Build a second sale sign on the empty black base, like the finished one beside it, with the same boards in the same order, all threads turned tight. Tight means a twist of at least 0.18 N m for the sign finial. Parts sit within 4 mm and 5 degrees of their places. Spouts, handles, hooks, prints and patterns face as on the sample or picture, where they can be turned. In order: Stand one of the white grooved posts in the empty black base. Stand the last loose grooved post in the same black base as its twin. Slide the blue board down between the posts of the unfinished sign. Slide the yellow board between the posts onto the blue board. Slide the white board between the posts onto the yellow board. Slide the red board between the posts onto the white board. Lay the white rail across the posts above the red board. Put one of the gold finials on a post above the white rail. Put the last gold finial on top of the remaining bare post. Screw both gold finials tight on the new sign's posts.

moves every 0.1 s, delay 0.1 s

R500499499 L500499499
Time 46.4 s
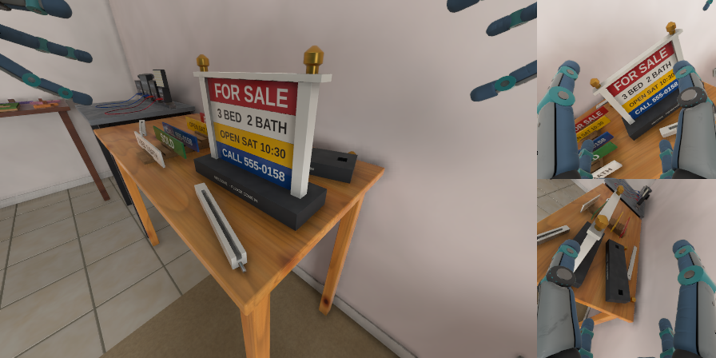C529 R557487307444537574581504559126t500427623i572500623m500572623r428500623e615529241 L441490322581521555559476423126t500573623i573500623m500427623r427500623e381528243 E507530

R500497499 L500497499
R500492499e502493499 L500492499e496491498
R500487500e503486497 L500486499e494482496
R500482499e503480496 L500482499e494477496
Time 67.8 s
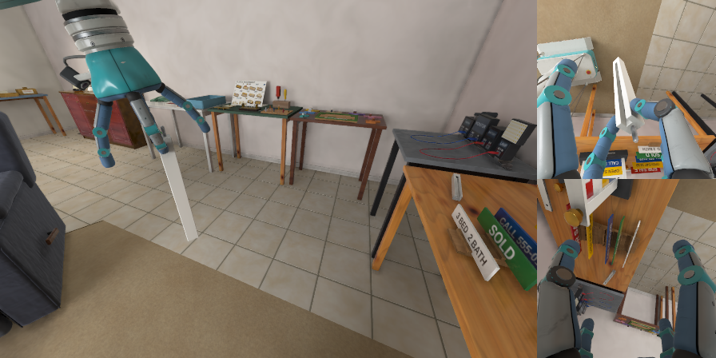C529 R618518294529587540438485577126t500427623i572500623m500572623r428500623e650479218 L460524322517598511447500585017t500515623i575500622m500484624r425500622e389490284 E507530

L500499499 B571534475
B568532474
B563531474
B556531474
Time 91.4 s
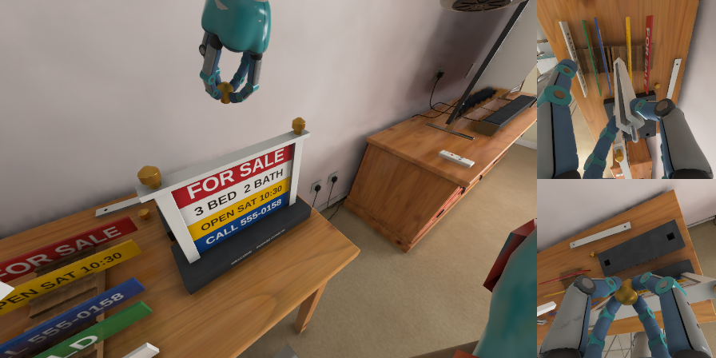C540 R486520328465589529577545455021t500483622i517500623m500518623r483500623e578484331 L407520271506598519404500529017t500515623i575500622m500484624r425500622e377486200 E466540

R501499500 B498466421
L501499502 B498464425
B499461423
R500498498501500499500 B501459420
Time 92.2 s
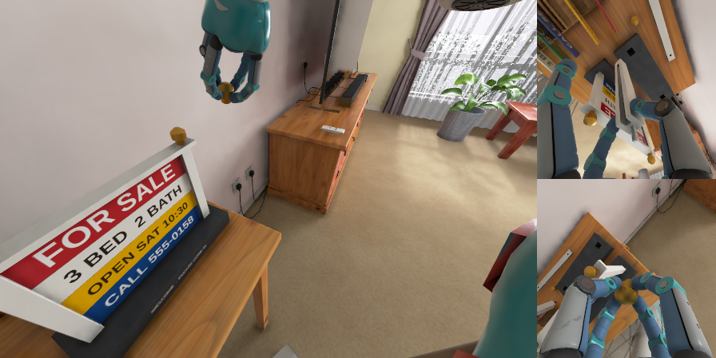C540 R487520328466589530578545455021t500483622i517500623m500518623r483500623e576484332 L407519271506598519404500529017t500515623i575500622m500484624r425500622e377486198 E466540

B505448474
L501499499 B504447477
B504446480
B503444485
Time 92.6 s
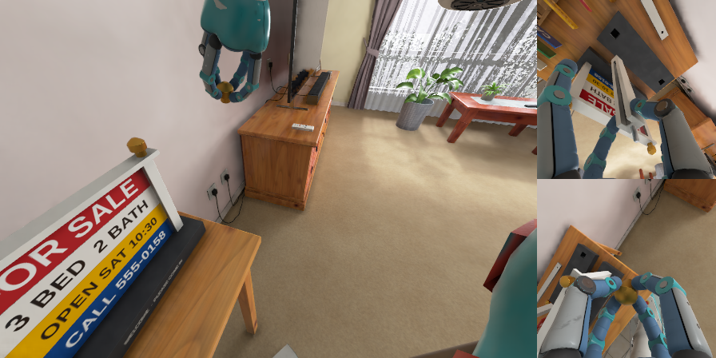C540 R486520328466589530578545455021t500483622i517500623m500518623r483500623e575484332 L407520271506598519404500529017t500515623i575500622m500484624r425500622e377486197 E466540

R500499499 L500498499 B503443493
B502442498
hold
hold
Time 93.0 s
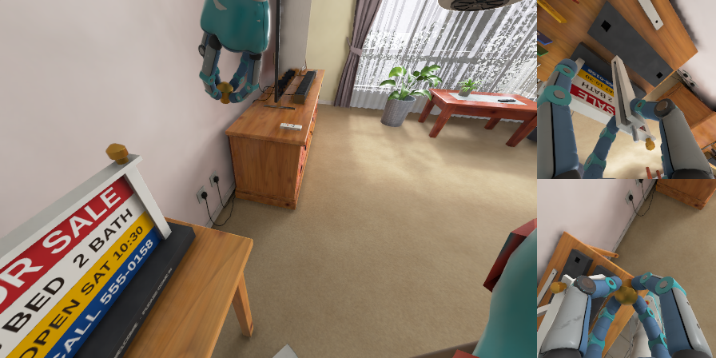C540 R486520328466589530578545455021t500483622i517500623m500518623r483500623e574484333 L407520271506598519404500529017t500515623i575500622m500484624r425500622e378486195 E466540

R501498498
hold
hold
B500500500 E501500
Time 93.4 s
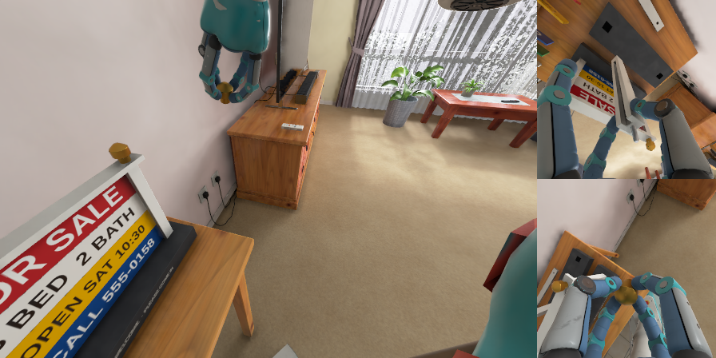C540 R486520328466589530578545455021t500483622i517500623m500518623r483500623e573484334 L407520271506598519404500529017t500515623i575500622m500484624r425500622e378486195 E466540

E513499
Rt500510495m500483491r515500493 E538498
E571496
E603495
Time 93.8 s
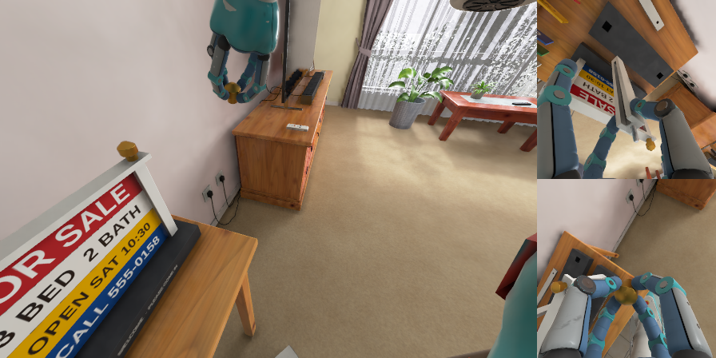C540 R492520329468589532575545451021t500483622i517500623m500518623r483500623e579484330 L410520276507598519406500534017t500515623i575500622m500484624r425500622e376486202 E469540

E627494
E640493
E639493
E625494
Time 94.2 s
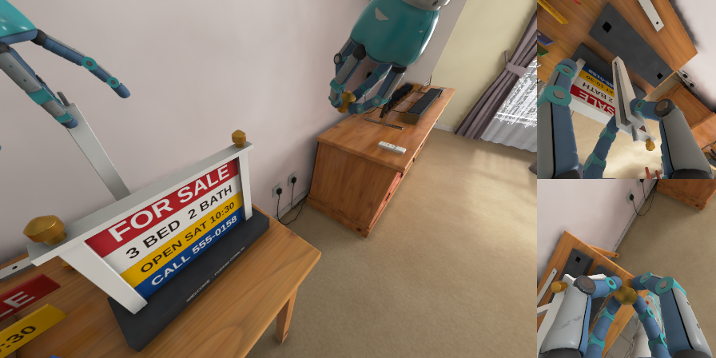C538 R542521322486589543543545422021t500483622i517500623m500518623r483500623e619484282 L444520314515598513433500574017t500515623i575500622m500484624r425500622e380487264 E497539

E598496
E562497
hold
hold
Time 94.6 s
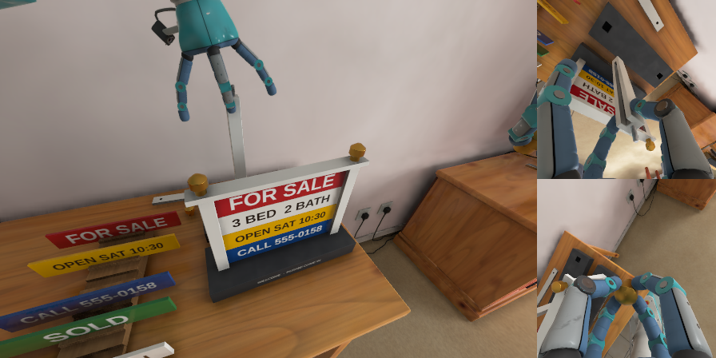C537 R583521293508589545502545411021t500483622i517500623m500518623r483500623e632485221 L492521331520598505475500597017t500515623i575500622m500484624r425500622e413487317 E524537

hold
hold
hold
hold
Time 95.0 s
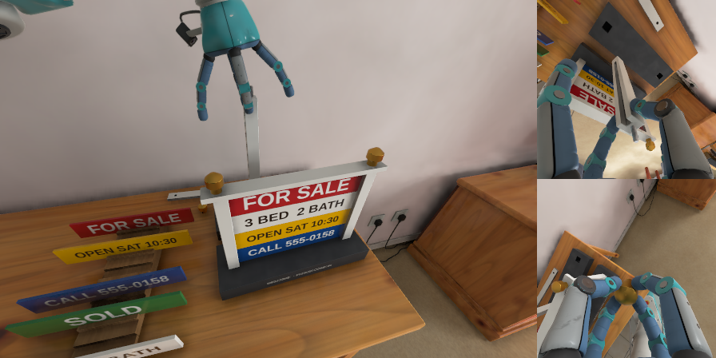C537 R584521291509589544500545411021t500483622i517500623m500518623r483500623e632485218 L495521332520598504478500597017t500515623i575500622m500484624r425500622e415487320 E526537

L502499500
L505499502
L513500505500499500500
L520501508
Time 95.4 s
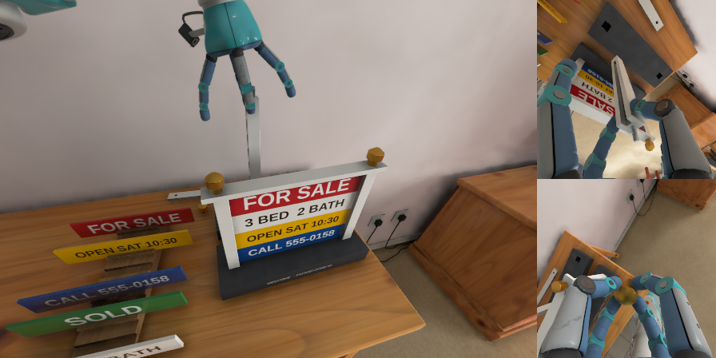C537 R584521291509589544500545411021t500483622i517500623m500518623r483500623e632485218 L497521333520598504477500597017t500515623i575500622m500484624r425500622e418487320 E526537

L529503511500499501500
L535505514500498501500
L539508516
L540510517500498500500
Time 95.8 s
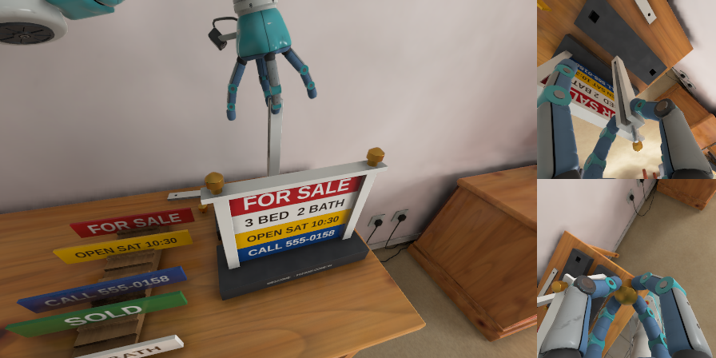C537 R584521291509589544500545411021t500483622i517500623m500518623r483500623e632485218 L508523337519598504476501597017t500515623i575500622m500484624r425500622e429488322 E526537

L539512519500497501500
L538513520
L535515520501498500500
L530516520501498500500
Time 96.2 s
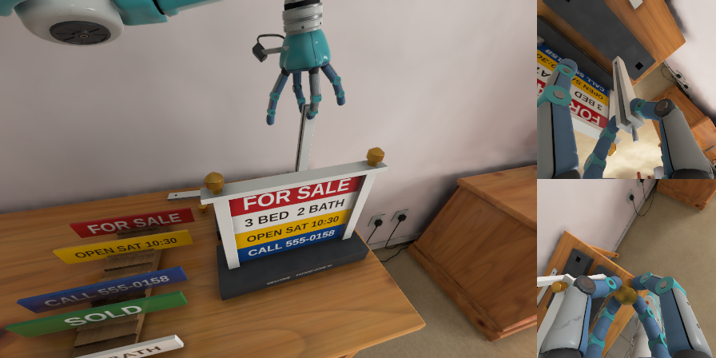C537 R584521291509589544500545411021t500483622i517500623m500518623r483500623e632485218 L525529346517598504473501596017t500515623i575500622m500484624r425500622e448488322 E526537

L523515517
L517512513500499500500
Ri484499491 L510507508
L505503504501499500500
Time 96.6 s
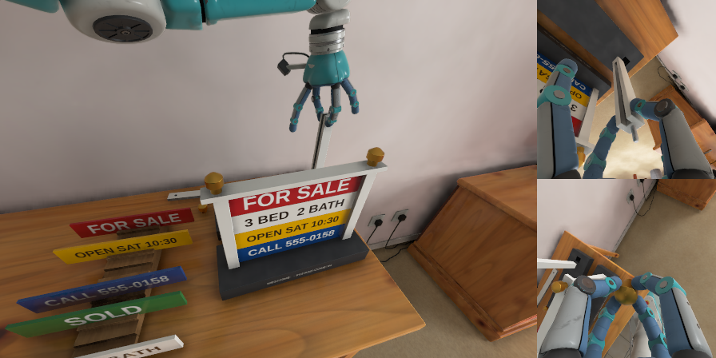C537 R584521291509589544500545411021t500483622i517500623m500518623r483500623e632485218 L536536353517599504471501596017t500515623i575500622m500484624r425500622e462487319 E526537

L501500502
hold
hold
hold
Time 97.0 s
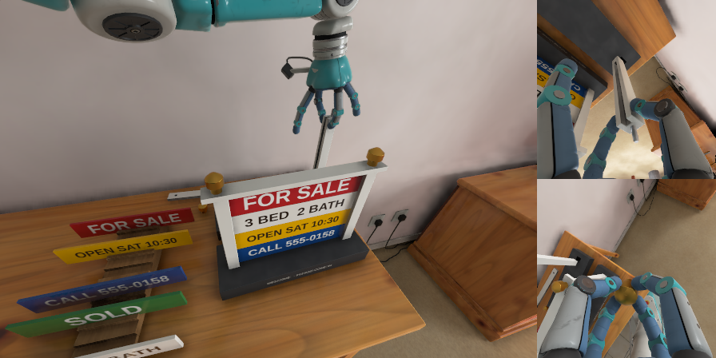C537 R584521291509589544500545411021t500483622i517500622m500518623r482500623e632485218 L538537355517598505470500595017t500515623i575500622m500484624r425500622e465487318 E526537

L500499499
hold
L502500500
L503500500
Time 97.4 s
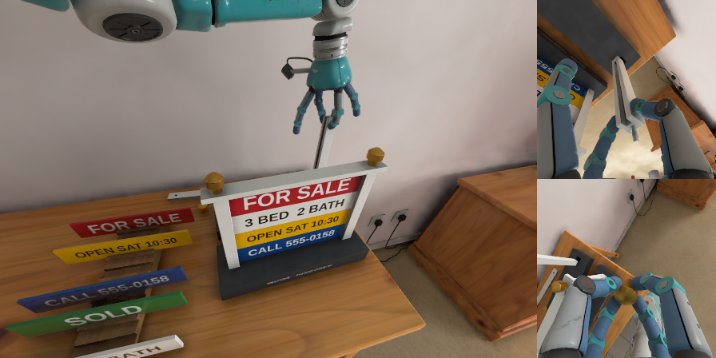C537 R584521291509589544500545410021t500483622i517500622m500518623r482500623e632485218 L538537355517598505470500595017t500515623i575500622m500484624r425500622e465487318 E526537

L503501500500501500500
L503502501
L503502501
L503502501
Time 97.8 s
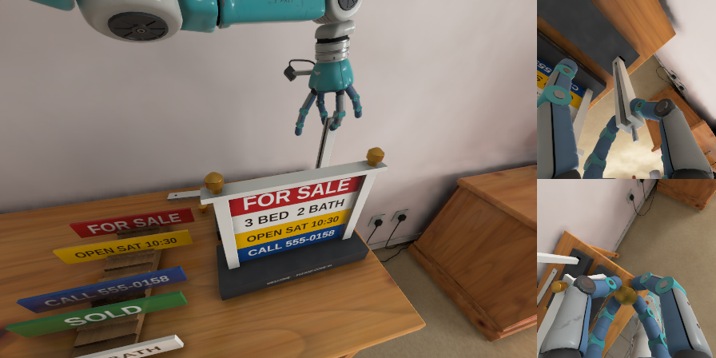C537 R584521291509589544500545410021t500483622i517500622m500518623r482500623e632485218 L539538356517598505471501596017t500515623i575500622m500484624r425500622e467487317 E526537

L502503501
L501503500501501500500
L501503499
L500503499
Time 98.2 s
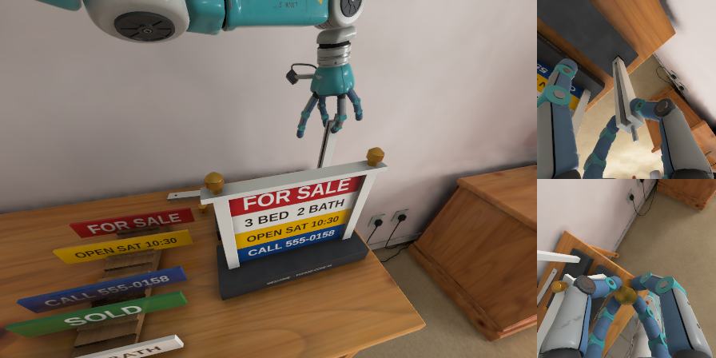C537 R584521291509589544500545410021t500483622i517500622m500518623r482500623e632485218 L540541356517598505472500596017t500515623i575500622m500484624r425500622e469487316 E526537

L499502499
L499501499
hold
L500499499
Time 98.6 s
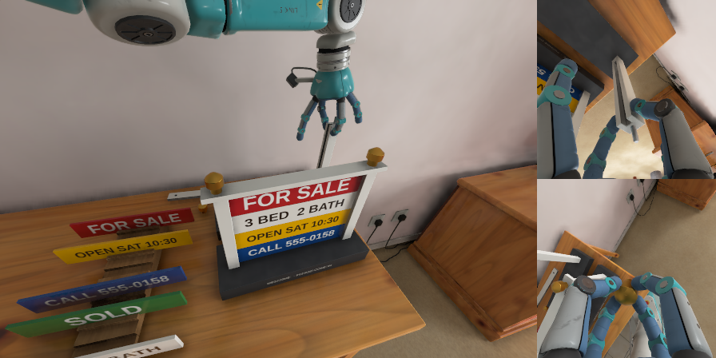C537 R584521291509589544500545410021t500483622i517500622m500518623r482500623e632485218 L540542356517598505472500596017t500515623i575500622m500484624r425500622e469488316 E526537

hold
hold
hold
L497501499500500499500
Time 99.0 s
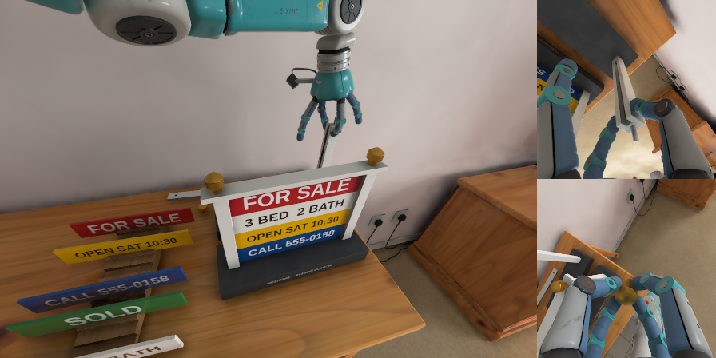C537 R584521291509589544500545410021t500483622i517500622m500518623r482500623e632485218 L540542356517598505472500596017t500515623i575500622m500484624r425500622e470488315 E526537

L496505500499500498500
L496508500499500498500
L497508500500500498500
L498508499t500488494m500519489
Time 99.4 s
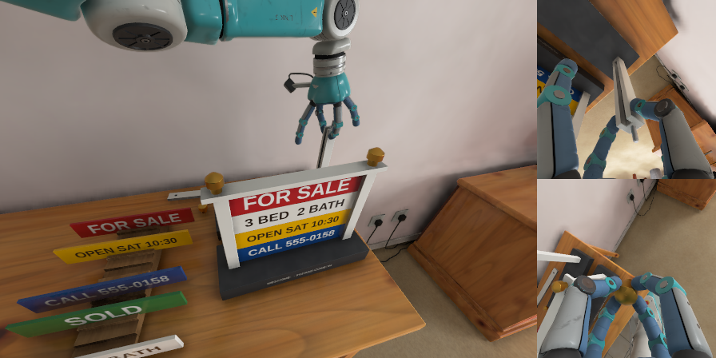C537 R584521291509589544500545410021t500483622i517500622m500518623r482500623e632485218 L539545356519598504472501596017t500515623i575500622m500484624r425500622e468489316 E526537

L498507499
Rt500510496i485499493r515499493 L499505499
L500503499
L500501499
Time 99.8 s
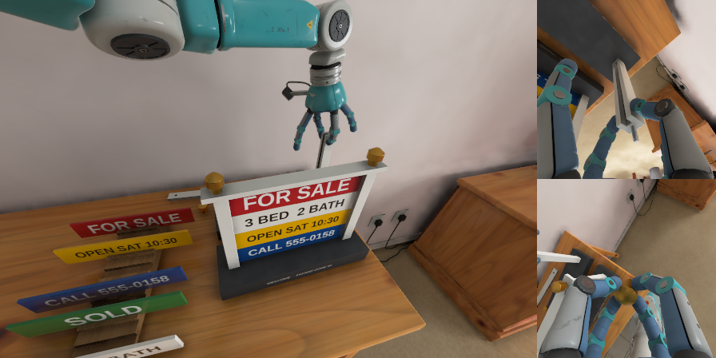C537 R584521291509589544500545410021t500483623i517500623m500518623r483500623e632485218 L539549357519598504472501596017t500515623i575500622m500484623r425500622e467492315 E526537

Rt500510495i484499492r515499493
hold
hold
Lt500494497m500510495
Lt500501500m500501500
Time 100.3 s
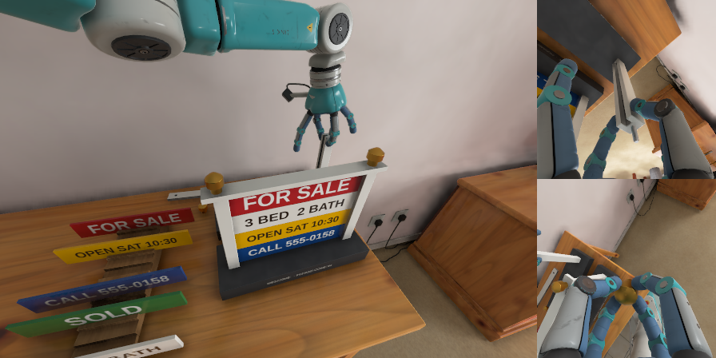C537 R584521291509589544500545411021t500483623i517500623m500518623r483500623e632485218 L539549357519598504472501596019t500516624i575500622m500484624r425500622e467492315 E526537

Lt500501500m500499500
Lt500502500m500497500
Lt500503500m500496500
Lt500506499i506500497m500494499r494500497
Li513500493m500496499r487500493
Li513500493m500498500r487500493
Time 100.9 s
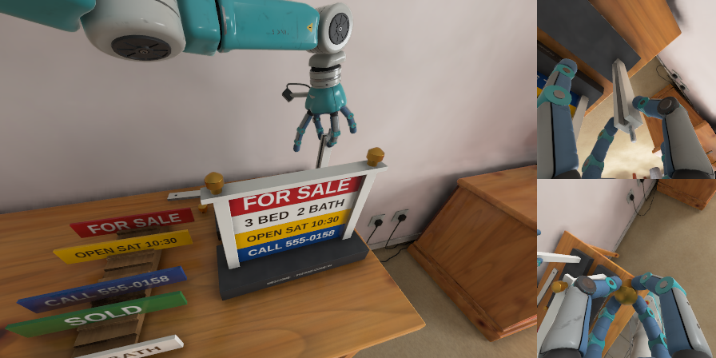C537 R584521291509589544500545410021t500483623i517500623m500518623r483500623e632485218 L539549357519598504472501596029t500521623i578500620m500479623r422500620e467492315 E526537

Lt500501500i513500491r487500491
Li510500493r490500493
hold
Li504500497r496500497
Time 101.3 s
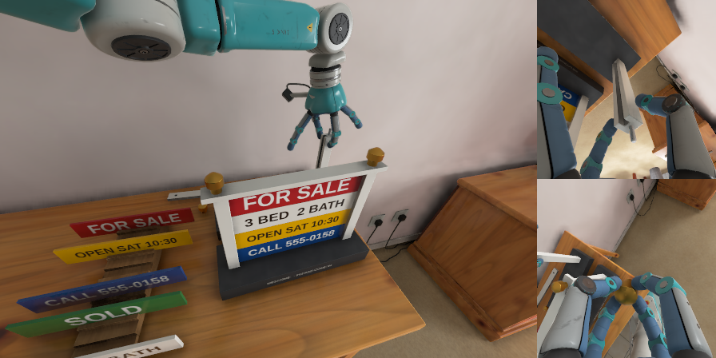C537 R584521291509589544500545410021t500483623i517500623m500518623r483500623e632485218 L539549357519598504472501596032t500523623i592500612m500477623r408500612e467492315 E526537

hold
hold
hold
hold
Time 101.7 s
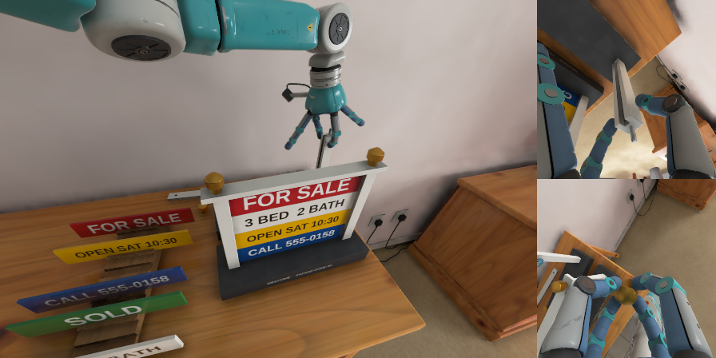C537 R584521291509589544500545411021t500483623i517500623m500518623r483500623e632485218 L539549357519598504472501596032t500523623i596500609m500477623r404500609e467492315 E526537

hold
hold
L500492499
L499485499
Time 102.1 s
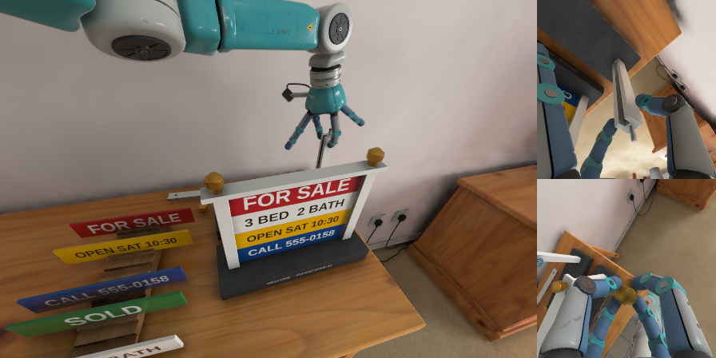C537 R584521291509589544500545411021t500483623i517500623m500518623r483500623e632485218 L539549357519598504472501596032t500523623i596500609m500477623r404500609e467492315 E526537

L497475498
L495468495
L490466488
L485470484
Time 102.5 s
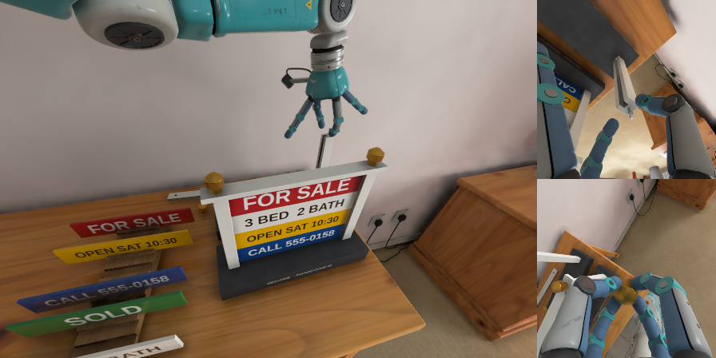C537 R584521291509589544500545410021t500483623i517500623m500518623r483500623e632485218 L538540356520598505472501596032t500523623i596500609m500477623r404500609e464488318 E526537

L486479486
L491487490
L496493494
hold
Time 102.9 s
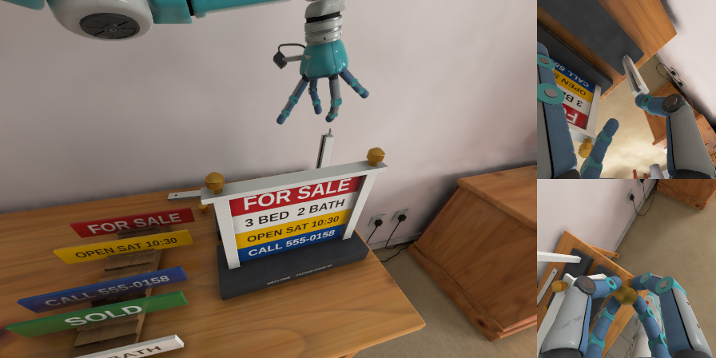C537 R584521291509589544500545411021t500483623i517500623m500518623r483500623e632485218 L533530350520598505472501596032t500523623i596500609m500477623r404500609e455486321 E526537

hold
hold
B500500504
B500500517
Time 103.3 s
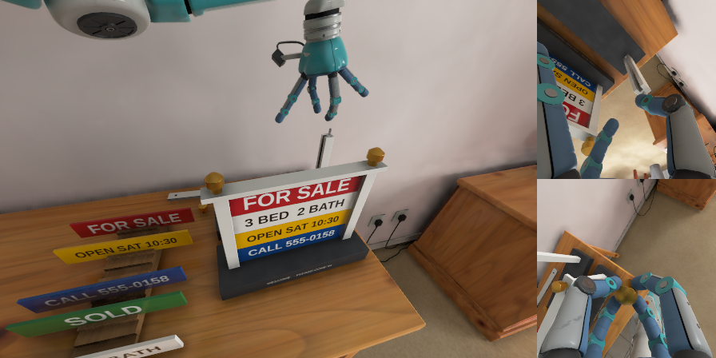C537 R584521291509589544500545410021t500483623i517500623m500518623r483500623e632485218 L533530350519598504472501596032t500523623i596500609m500477623r404500609e455486321 E526537

B500500537
R498498500 L497499500 B499501552
B499503558
B500505557
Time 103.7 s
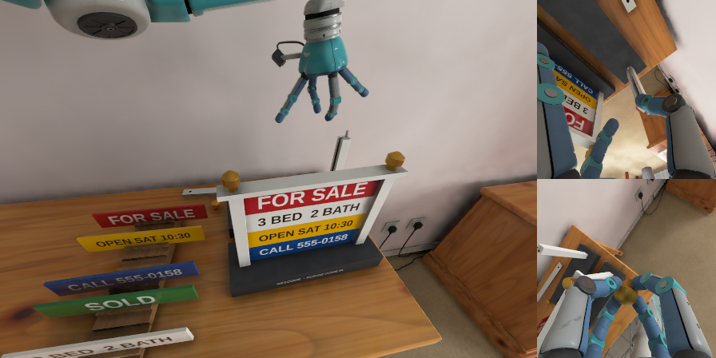C537 R584521292509589545500545411021t500483623i517500623m500518623r483500623e632485219 L533530350519598505472501596032t500523623i596500609m500477623r404500609e455486321 E526537

B500506550
R500499500 B500508535
B500510516
R500498497 L501498498
